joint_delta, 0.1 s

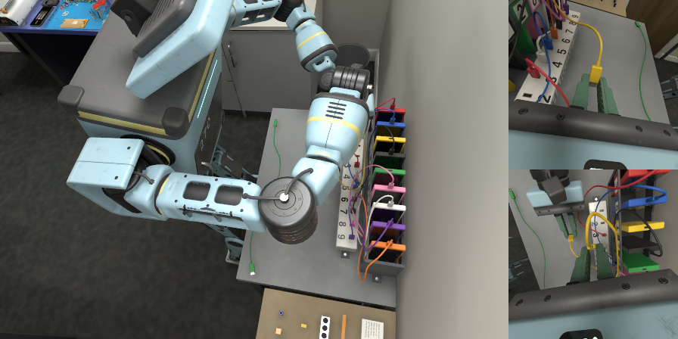R joints 109 9 -92 90 94 -76 -16, 451 65 254, 5 21 -98, 99 11 8, 11. L joints 71 52 -90 106 124 -30 -75, 389 83 90, 0 -86 -50, -100 0 0, 14. Torso joints 492. Base. Camera 430 -486 1025, -23 44 -87, 97 20 -16

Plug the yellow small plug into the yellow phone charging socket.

R484508515461510512463490 L501498500498500500500486 B500500500
